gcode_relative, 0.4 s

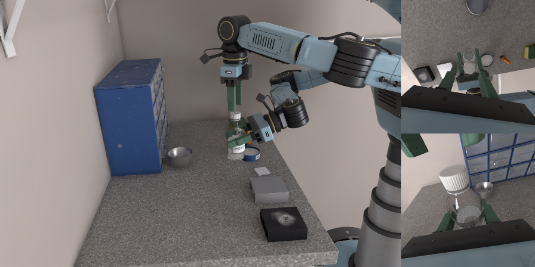R 568 -9 113, 94 -1 -35, 0 -100 2, 54. L 553 -5 230, 0 0 -100, -43 -90 0, 50. Camera 674 829 523, -2 -91 -42, -100 4 -5

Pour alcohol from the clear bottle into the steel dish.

T1 G91 G1 X0.0 Y0.0 Z0.0 A0.0 B0.0 C0.0 S43.9
T2 G91 G1 X-0.2 Y-3.4 Z-24.7
